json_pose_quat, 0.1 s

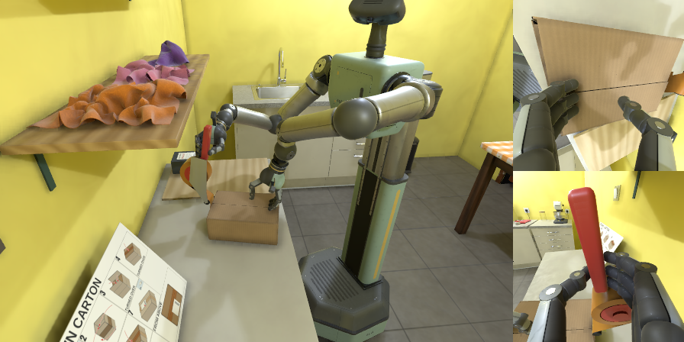R 684 -72 330, 55 82 -15, 84 -54 12, 16, tips 0 -17 145, 23 15 146, 0 16 146, -23 18 146. L 510 31 134, 30 -18 -94, 80 -49 35, 59, tips 0 39 145, 23 -38 146, 0 -38 146, -23 -38 146. Base. Camera 870 862 786, -33 -80 -50, -92 38 -1
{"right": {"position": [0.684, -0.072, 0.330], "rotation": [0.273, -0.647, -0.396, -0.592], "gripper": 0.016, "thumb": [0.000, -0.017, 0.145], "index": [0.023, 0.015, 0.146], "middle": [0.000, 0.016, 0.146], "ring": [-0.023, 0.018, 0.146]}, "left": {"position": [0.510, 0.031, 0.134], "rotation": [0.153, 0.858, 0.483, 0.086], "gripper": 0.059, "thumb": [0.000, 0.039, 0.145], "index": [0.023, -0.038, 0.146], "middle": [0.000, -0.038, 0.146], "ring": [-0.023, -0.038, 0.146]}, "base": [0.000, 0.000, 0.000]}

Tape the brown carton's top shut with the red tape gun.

{"right": {"position": [0.666, -0.059, 0.330], "rotation": [0.242, -0.633, -0.415, -0.607], "gripper": 0.001, "thumb": [0.000, 0.011, 0.130], "index": [0.023, 0.002, 0.141], "middle": [0.000, 0.000, 0.139], "ring": [-0.023, -0.003, 0.138]}, "left": {"position": [0.510, 0.032, 0.128], "rotation": [0.157, 0.857, 0.483, 0.086], "gripper": 0.060, "thumb": [0.000, 0.040, 0.145], "index": [0.023, -0.042, 0.148], "middle": [0.000, -0.038, 0.147], "ring": [-0.023, -0.041, 0.147]}}
